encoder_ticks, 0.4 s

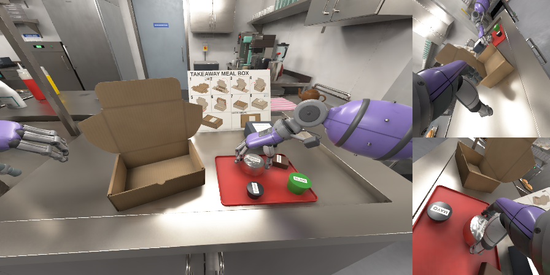R joints 109 76 -78 108 104 -58 -29, 483 -264 930, 0 0 -100, 55 84 0, 82, tips 15 1 125, 21 103 125, 4 91 125, -13 90 122. L joints 98 76 -48 101 119 -72 -61, 497 290 1050, 32 -10 -94, -17 97 -16, 75, tips 15 -2 124, 21 -92 126, 4 -92 126, -12 -92 122. Torso joints 375. Base. Head -14 34. Camera 189 -22 1272, 80 -20 -56, -25 -97 0
3284,2912,1156,3282,3235,1391,1713,82,15,1,125,21,103,125,4,91,125,-13,90,122,3167,2914,1502,3197,3397,1227,1353,75,15,-2,124,21,-92,126,4,-92,126,-12,-92,122,375,0,0,2048,1886,2439

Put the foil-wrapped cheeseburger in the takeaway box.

3292,2912,1163,3282,3239,1378,1718,58,16,17,125,21,95,127,4,87,125,-13,93,122,3167,2914,1502,3197,3398,1227,1352,75,15,-1,124,21,-92,126,4,-92,126,-12,-92,122,375,0,0,2048,1886,2439
